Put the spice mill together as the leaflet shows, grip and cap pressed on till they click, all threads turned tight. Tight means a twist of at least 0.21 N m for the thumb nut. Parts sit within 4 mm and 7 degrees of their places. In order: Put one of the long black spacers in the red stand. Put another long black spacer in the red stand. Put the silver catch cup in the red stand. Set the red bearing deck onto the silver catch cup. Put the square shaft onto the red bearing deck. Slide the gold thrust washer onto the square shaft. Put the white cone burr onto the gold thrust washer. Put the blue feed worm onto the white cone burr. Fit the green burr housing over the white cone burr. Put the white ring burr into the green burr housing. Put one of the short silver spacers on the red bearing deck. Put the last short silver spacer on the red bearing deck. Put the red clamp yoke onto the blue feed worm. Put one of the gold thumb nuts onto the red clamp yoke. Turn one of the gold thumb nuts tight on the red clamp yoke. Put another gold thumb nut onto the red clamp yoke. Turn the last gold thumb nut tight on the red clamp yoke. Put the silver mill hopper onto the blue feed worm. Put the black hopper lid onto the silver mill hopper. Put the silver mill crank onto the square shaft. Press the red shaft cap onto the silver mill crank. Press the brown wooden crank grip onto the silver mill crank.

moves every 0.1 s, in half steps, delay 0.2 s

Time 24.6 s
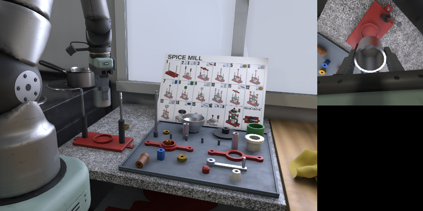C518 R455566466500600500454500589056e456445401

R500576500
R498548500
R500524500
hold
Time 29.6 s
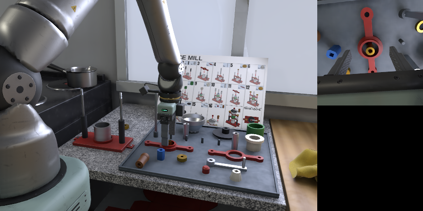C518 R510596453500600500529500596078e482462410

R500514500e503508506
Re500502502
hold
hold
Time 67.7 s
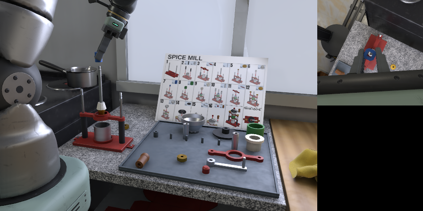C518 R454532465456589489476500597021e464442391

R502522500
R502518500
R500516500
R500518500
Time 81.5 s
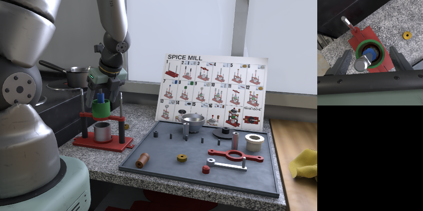C518 R454567466469589533573500568077e466444393

R574448492
R594480491
R600502490
R602516490
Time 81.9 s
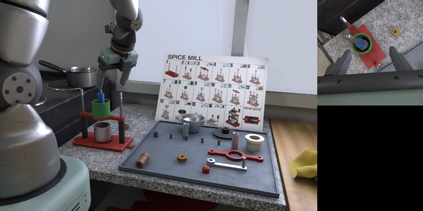C518 R466553465469589533574500568077e461438384

R604520490
R603518488
R603518488e556526507
R604518490
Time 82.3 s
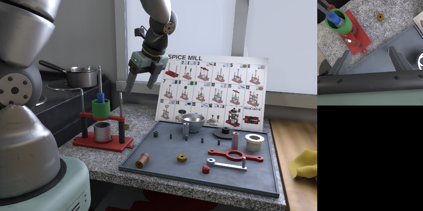C518 R489556463469589533573501568077e470442387

R602518490
R602518490
R602518490
R603518488
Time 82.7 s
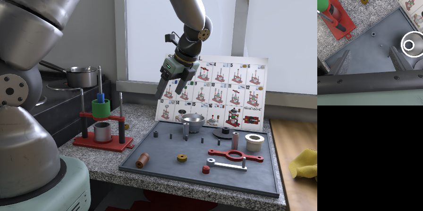C518 R515561460469589533573501568077e486451390

R603518488
R602518490
R602518490
R601518488
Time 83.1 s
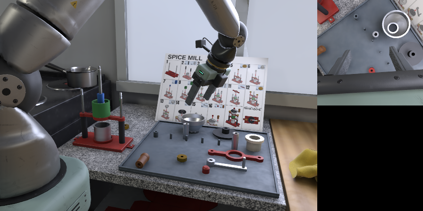C518 R535564458469589533573501568077e495458392

R603518488
R602520490502500500500
R602522490
R592538490
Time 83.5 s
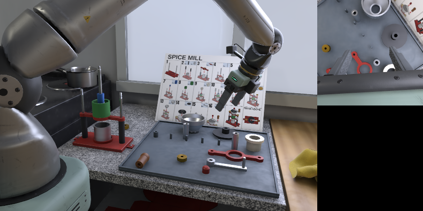C518 R558568455469589533573501568077e507472393

R576558492
R548564496
R522556499
R506534501
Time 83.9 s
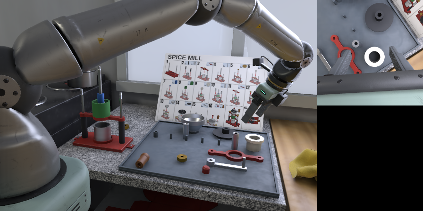C518 R577580453468589533573501568077e521496394

hold
hold
hold
R500518500
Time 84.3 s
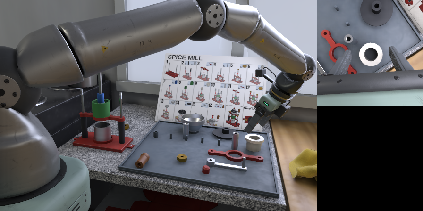C518 R578584453469589533573500568077e522500395

R500536500
R500540500
R500534500502502498500
R500520500
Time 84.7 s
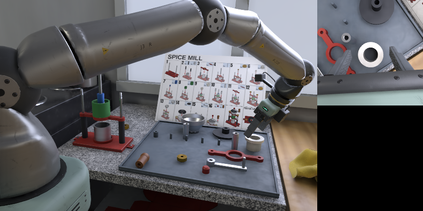C518 R578589453469589533573500568077e522502395

R500508500500500500500
hold
hold
R500500500500500500460
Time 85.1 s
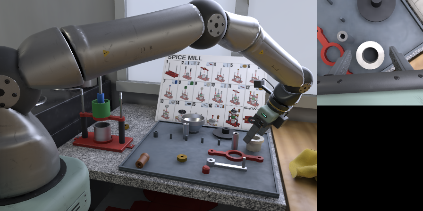C518 R578593453470589534574499568077e523504395

R500500500500500500460
R500500500500500500460
R500500500500500500490
R500496500500500500490
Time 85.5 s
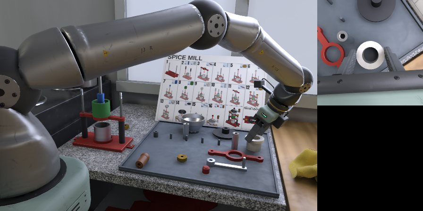C518 R578593453470589534574499568057e523504395

R498480500500500500490
R496458501
R488430502500498500500
R476410502500496500500
R458406505500494500500
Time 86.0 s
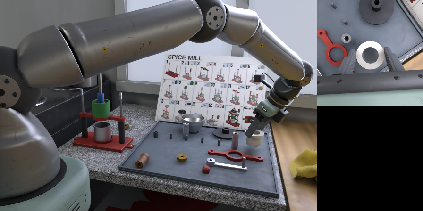C518 R577587454470589534574499568057e522501395

R440414507500492500500
R422430508498490500500e454412489
R412442508498490502500e452420489
R407452511500488502500
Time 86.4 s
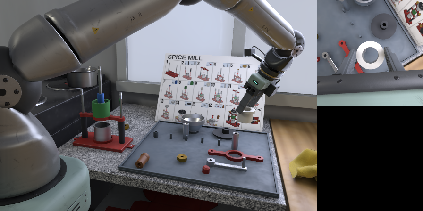C518 R567567455468589532570499571057e515483394

R401460512500488500500
R400462510500488500500
R401462512500488502500
R401462512498486502500
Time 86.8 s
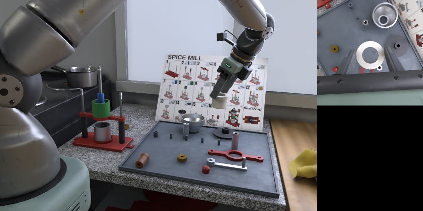C518 R545557457466589529564499577057e503465392

R400462510498486500500
R402462509500488500500
R402462509500488500500
R401462512500488500500
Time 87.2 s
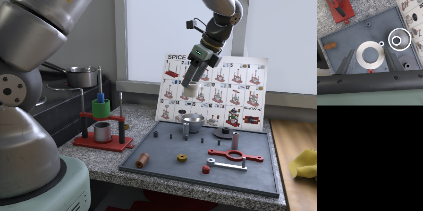C518 R523549459463589526556499583057e490453390

R401462512500488502500
R402462509498488502500
R402462509498488500500
R400462510500488500500
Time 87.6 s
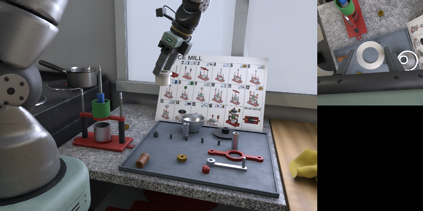C518 R501541461460589522548499588057e477445387

R400462510500488500500
R403462511500488502500
R401462512500486502500
R402462509500486500500
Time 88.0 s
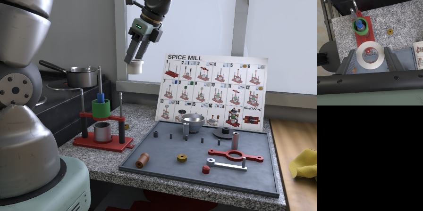C518 R479532463459589518540500592057e465439383

R406466509500488500500
R428482507500492500500
R456498505500496500500
R478504503500498502500
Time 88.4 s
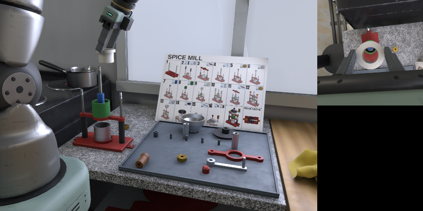C518 R458525465457589514531500595057e457436379

hold
hold
hold
R502516500
R502538500
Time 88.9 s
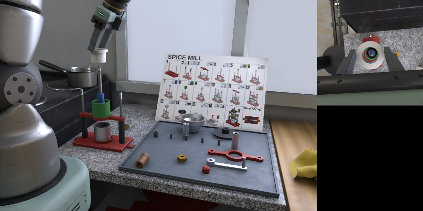C518 R453525466457589514530500595057e455436379

R500560500e522510521
R500576500
R500582500
R500580500
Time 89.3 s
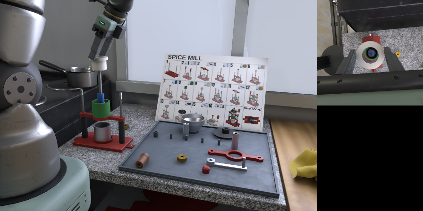C518 R453533466456589514530500596057e458437382

R500574500
R500564500
R500542500
R500526498
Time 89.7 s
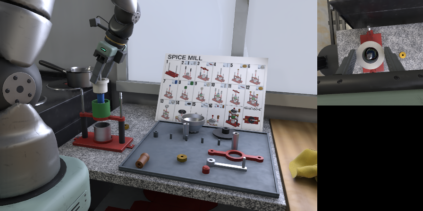C518 R453553466456589514530500596057e465443392

R502528498
R500534500
R500532502
R500526500
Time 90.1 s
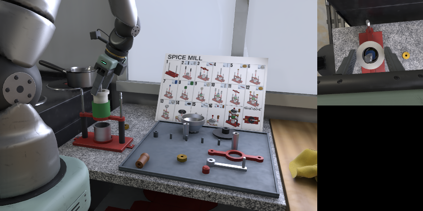C518 R453560466456589514530500596057e466444394

R500514500
hold
hold
hold
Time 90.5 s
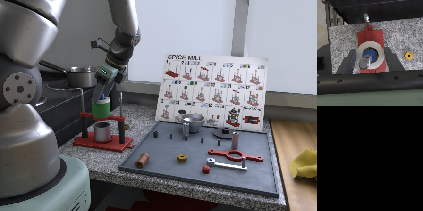C518 R453565466457589514530500595057e469447398

R500500500500500500516
hold
hold
hold
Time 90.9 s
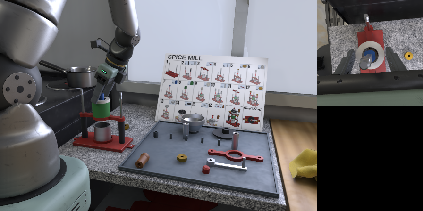C518 R453565466457589514530500595073e468447398

R502498500
R506484499
R516474498
R547486493
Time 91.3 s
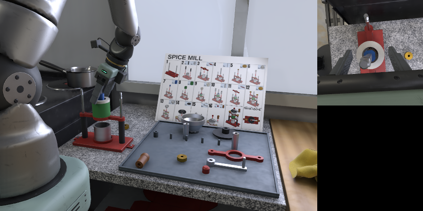C518 R454564466457589514530500595073e468446397

R583504489
R601514488
R603516488e551522500
R603516486e552526498
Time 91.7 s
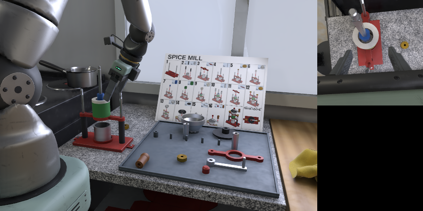C518 R470563464457589514530500595073e474448395

R605516486e551526500
R603516486
R605518486
R605516486
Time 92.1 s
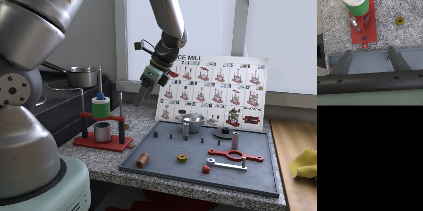C518 R490566461456589514530500596073e482452395

R603516486
R603516488
R605516487
R605516486
